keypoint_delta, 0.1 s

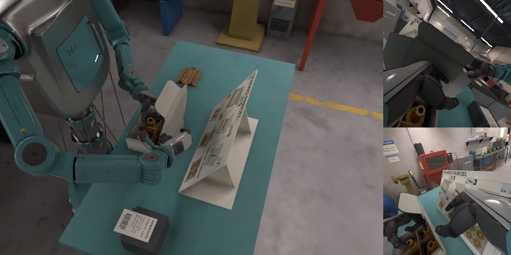R -67 846 648, -26 57 78, 95 0 31, 29, tips 15 17 124, 15 77 126, 6 43 74. L -136 891 725, 2 22 -97, -100 0 -2, 29, tips 15 -17 124, 15 -77 126, 6 -43 74. Base. Camera 1057, -1 78 62, 100 1 0

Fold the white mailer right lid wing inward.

R495534505506502501498502498t500500500i500500500m500500500 L500500500504499500495499500t500500500i500500500m500500500 B500500500
